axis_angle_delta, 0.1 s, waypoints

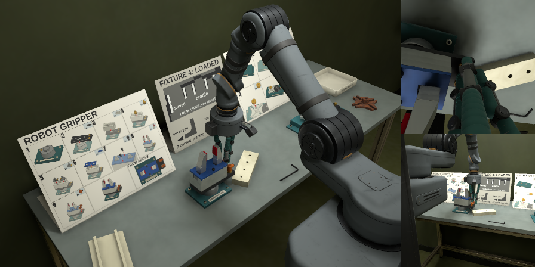R 574 -75 74, 1 -1 -100, 85 -52 2, 17. Base. Camera -95 592 884, 61 -52 -59, -65 -76 -1

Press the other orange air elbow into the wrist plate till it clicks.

position: -0.2 0.1 0.2; rotation: 0.73 0.34 0.59 1.1; gripper: 0.9
base: -0.1 0.0 0.0
